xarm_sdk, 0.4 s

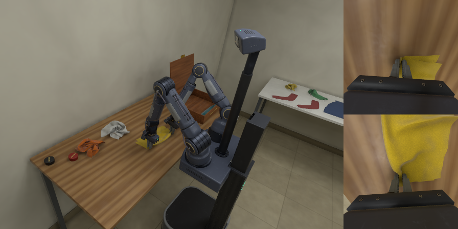R 395 -66 14, 5 0 -100, 100 -9 5, 10. L 415 172 14, 5 0 -100, 100 0 5, 8. Base. Camera -261 1013 1006, 44 -71 -55, -80 -59 11
right.set_servo_cartesian([395.2, -65.6, 14.2, 177.2, -0.4, 85.1])
right.set_gripper_position(76)
left.set_servo_cartesian([414.6, 171.7, 14.4, 176.9, 0.2, 90.1])
left.set_gripper_position(61)
base.move(0.0, 0.0, 0.0)

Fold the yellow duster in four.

right.set_servo_cartesian([395.6, -66.4, 18.7, 177.4, -0.4, 85.1])
right.set_gripper_position(37)
left.set_servo_cartesian([414.9, 171.9, 19.1, 177.0, 0.1, 90.1])
base.move(0.0, -0.2, 0.0)
